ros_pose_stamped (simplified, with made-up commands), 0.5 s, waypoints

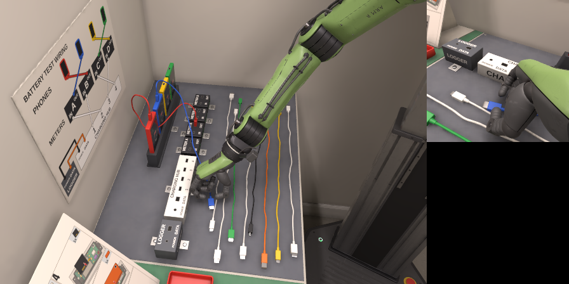R 329 -489 13, 36 22 -90, 52 -85 0, 12, tips 18 28 106, 18 66 108, 6 43 74, -10 40 66. Base. Camera 795 -202 824, -59 -35 -73, -51 86 0
pose: {position: {x: 0.3286, y: -0.4895, z: 0.0131}, orientation: {x: -0.940, y: -0.263, z: -0.209, w: 0.061}}
gripper: {position: 0.0123}
thumb: {thumb_x: 0.0177, thumb_y: 0.0275, thumb_z: 0.1062}
index: {index_x: 0.0177, index_y: 0.0662, index_z: 0.1078}
middle: {middle_x: 0.0064, middle_y: 0.0434, middle_z: 0.0744}
ring: {ring_x: -0.0101, ring_y: 0.0401, ring_z: 0.0658}
base: {forward: 0.0000, left: 0.0000, turn_left: 0.000}

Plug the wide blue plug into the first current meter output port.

pose: {position: {x: 0.3295, y: -0.4890, z: -0.0002}, orientation: {x: -0.941, y: -0.260, z: -0.209, w: 0.060}}
gripper: {position: 0.0124}
thumb: {thumb_x: 0.0177, thumb_y: 0.0274, thumb_z: 0.1062}
middle: {middle_x: 0.0064, middle_y: 0.0435, middle_z: 0.0745}
ring: {ring_x: -0.0099, ring_y: 0.0402, ring_z: 0.0656}
